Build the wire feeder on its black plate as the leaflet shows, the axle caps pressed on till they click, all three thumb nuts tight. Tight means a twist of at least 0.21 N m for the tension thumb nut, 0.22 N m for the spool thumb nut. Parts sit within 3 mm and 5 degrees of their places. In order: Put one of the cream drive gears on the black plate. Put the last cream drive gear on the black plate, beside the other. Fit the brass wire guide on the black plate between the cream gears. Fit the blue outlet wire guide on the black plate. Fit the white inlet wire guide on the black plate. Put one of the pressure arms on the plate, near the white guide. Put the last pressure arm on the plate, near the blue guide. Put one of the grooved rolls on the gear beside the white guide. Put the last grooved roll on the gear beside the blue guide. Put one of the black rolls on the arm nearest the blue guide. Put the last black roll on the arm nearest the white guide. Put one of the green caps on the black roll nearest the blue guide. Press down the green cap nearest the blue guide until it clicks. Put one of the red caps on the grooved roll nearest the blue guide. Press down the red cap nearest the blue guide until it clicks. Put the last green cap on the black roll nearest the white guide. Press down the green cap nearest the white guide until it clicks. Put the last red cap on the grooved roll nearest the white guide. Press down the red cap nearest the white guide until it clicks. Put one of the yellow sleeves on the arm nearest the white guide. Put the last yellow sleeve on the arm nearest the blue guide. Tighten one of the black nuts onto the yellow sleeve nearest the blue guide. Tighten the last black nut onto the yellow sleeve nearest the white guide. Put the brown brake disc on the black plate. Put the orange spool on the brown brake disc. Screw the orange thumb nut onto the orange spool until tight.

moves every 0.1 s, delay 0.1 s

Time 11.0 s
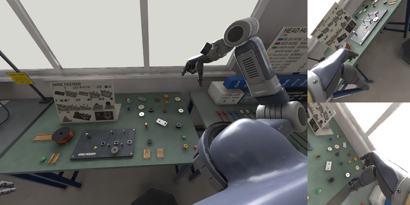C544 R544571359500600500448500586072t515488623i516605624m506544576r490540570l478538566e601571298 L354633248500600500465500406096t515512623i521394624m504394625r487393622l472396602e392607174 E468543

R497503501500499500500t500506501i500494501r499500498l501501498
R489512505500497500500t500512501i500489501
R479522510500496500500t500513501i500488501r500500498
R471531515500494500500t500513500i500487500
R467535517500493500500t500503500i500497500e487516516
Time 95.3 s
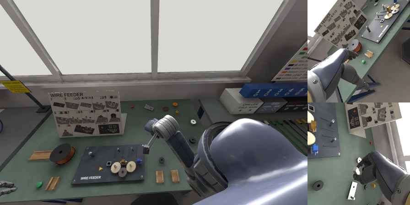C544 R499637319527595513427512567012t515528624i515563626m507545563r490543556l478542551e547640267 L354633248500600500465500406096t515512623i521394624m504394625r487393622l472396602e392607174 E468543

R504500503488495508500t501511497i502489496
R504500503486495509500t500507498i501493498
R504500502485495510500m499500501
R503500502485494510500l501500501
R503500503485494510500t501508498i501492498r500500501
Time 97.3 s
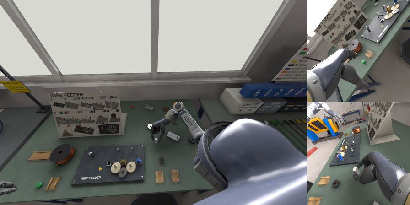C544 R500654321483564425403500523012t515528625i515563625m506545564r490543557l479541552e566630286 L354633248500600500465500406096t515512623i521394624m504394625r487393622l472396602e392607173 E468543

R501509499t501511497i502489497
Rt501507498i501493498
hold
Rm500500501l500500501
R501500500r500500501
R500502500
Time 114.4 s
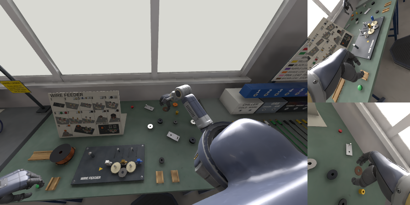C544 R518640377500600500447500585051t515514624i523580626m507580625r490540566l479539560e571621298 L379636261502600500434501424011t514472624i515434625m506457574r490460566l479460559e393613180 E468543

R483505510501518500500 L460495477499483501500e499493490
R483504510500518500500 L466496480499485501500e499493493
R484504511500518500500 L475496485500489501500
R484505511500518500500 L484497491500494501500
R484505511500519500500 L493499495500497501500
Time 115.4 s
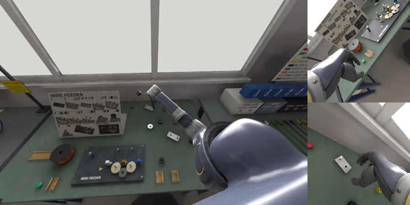C544 R498647391500600500519500598052t515514624i523580626m506580625r490540566l479539560e550618314 L354634247500600500465500406011t514472624i515434625m506457574r490460566l479460559e393609174 E468543

R485505509500517500500
R487505507500514500500
R492506506501510500500e484491509
R496507503501506500500
R499504501
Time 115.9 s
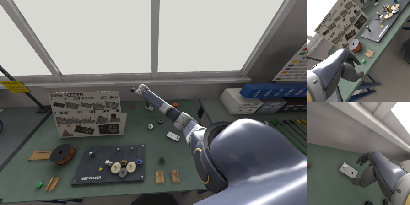C544 R490650396500600500546500589052t515514624i523580626m506580625r490540566l479539560e537612321 L354634247500600500465500406011t514472624i515434625m506457574r490460566l479460559e393609174 E468543

hold
R501499500500500500500
hold
R501500499
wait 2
R502500500 L502499500
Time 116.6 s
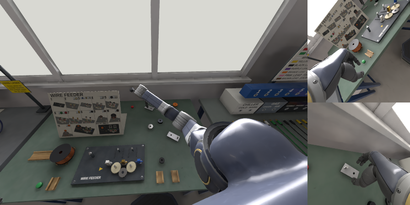C544 R489651397500600500548500588052t515514624i523580626m506580625r490540566l479539560e536612322 L354633247500600500465500406011t514472624i515434625m506457574r490460566l479460559e393609174 E468543

L503499500
R502500500
hold
hold
hold
R502507500
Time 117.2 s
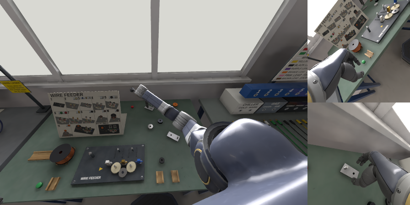C544 R490651397500600500548500588052t515514624i523580626m506580625r490540566l479539560e536612322 L354633247500600500465500406011t514472624i515434625m506457574r490460566l479460559e393609174 E468543

R503516500
R503520500
R502519500
R502515499
R501511499t500504500i500496500m500496500
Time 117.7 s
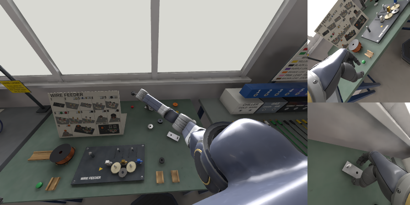C544 R490660397500600500548500588052t515514624i523580626m506580625r490540566l479539560e536614320 L354633247500600500465500406011t514472624i515434625m506457574r490460566l479460559e393609174 E468543

R501507499t500512500i500488500m500488500
R501503499t500512500i500488500
Rt500507500i500495500
Rt501508499i500498499m500499499r500500499l500500499
R501502499499500500500t501519495i499493498m500494497r500500497l501500497
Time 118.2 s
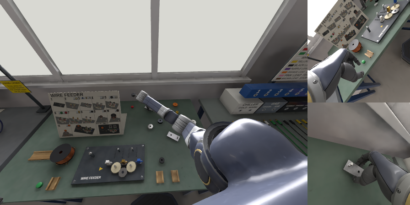C544 R490663398500600500548500588037t515520625i524572626m506572626r490540566l479539560e535615319 L354633247500600500465500406011t514472624i515434625m506457574r490460566l479460559e393609175 E468543

Rt502527492i499489497m500490496
Rt502525492m500489496r500500497
Rt502527491i498484496m500484495r500500497l501500497
R501499499
R501486499r500500497
R501470499m499485495r500501497l500500498
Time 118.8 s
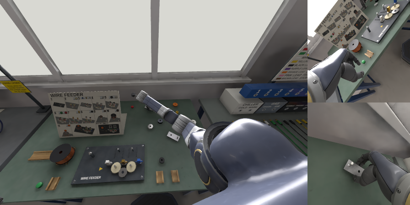C544 R490663397500600500548500588034t515523624i523572625m507572625r490540561l479539555e535615319 L354633247500600500465500406011t514472624i515434625m506457574r490460566l479460559e393609175 E468543

R499457494500496501500e507490508
R496454487500492501500e510491507
R492467479500487500500r500501498l500501498
R489484473500483500500
R487495471500481500500
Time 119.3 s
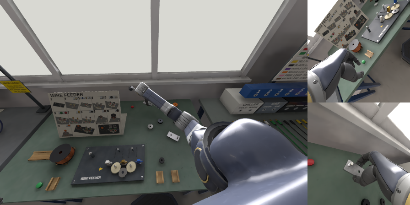C544 R488643392500600500537500593034t515522624i523571625m506571625r490541558l479540553e540612321 L354633247500600500465500406011t514472624i515434625m506457574r490460566l479460559e393609174 E468543

R487499471500481500500r500501499l500501499
R488500471499481500500
R488500471499481500500
R488500471500481500500e509507491
R488500471500482500500e509506492
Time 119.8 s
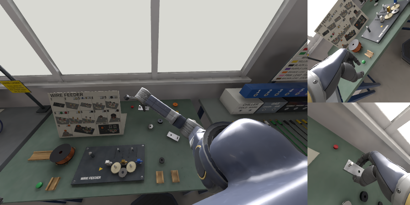C544 R480643376500600500501500600034t515522624i523571625m506571625r490542556l478541551e545619314 L354633247500600500465500406011t514472624i515434625m506457574r490460566l479460559e393609174 E468543

R487500471499482500500e507506492
R487500471499481500500e506506492
R488499471500481501500e506505492
R488499471500482501500
R488500471500481500500
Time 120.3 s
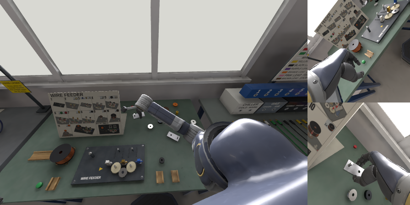C544 R473643362501600500469500595034t515522624i523571625m506571625r490542556l478541551e549623309 L354633247500600500465500406011t514472624i515434625m506457574r490460566l479460559e393609174 E468543

R488500471500481500500
R488500471499482500500
R487500472499481500500
R488499472500481501500e503499500
R488499471500482501500
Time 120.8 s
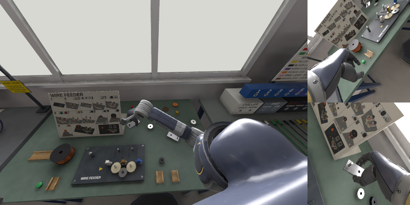C544 R465643344501600500434501575034t515522624i523571625m506571625r490542556l478541551e551625306 L354633247500600500465500406011t514472624i515434625m506457574r490460566l479460559e393609175 E468543

R488500471499482500500
R488500471499481500500
R488500471500481500500
R488499471500481501500
R488499471500481501500
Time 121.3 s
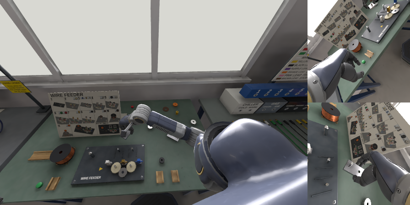C544 R457643328501600500412501547034t515522624i523571625m506571625r490542556l478541551e551624307 L354633247500600500465500406011t514472624i515434625m506457574r490460566l479460559e393609175 E468543

R488500471500481500500e494494509
R488500471499482500500e492493511
R488500472499482500500
R489501474500483500500
R491503478500486501500
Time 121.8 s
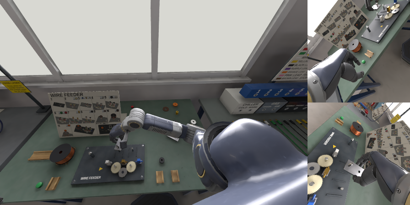C544 R449643312501600500401501513034t515522624i523571625m506571625r490542556l478541551e547622311 L354633247500600500465500406011t514472624i515434625m506457574r490460566l479460559e393609175 E468543

R494507485499490501500
R497509491500494500500
R500506495
hold
R502499500499500501500
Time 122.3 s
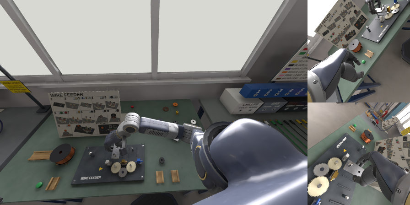C544 R446647305501600500400501496034t515522624i523571625m506571625r490542556l478541551e544622312 L354633247500600500465500406011t514472624i515434625m506457574r490460566l479460559e393609175 E468543

hold
R501499500
hold
R501500500500501500500t503528492i499486497r499501499l500501500
R501501501
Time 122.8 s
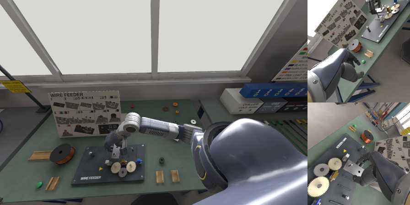C544 R446647305500600499400500496034t515522624i523571625m506571625r490542556l478541551e545622311 L354633247500600500465500406011t514472624i515434625m506457574r490460566l479460559e393609175 E468543

R501503500
R501504500
R501504500
R501504500
R501504499
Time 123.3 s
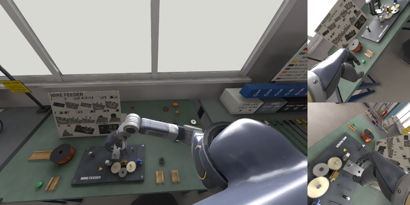C544 R446649305500600499400500496034t515522624i524571626m506571625r490543556l478542551e545623310 L354633247500600500465500406011t514472624i515434625m506457574r490460566l479460559e393609175 E468543

R501504499
R502505500
R502505500
R501504500
R501504499
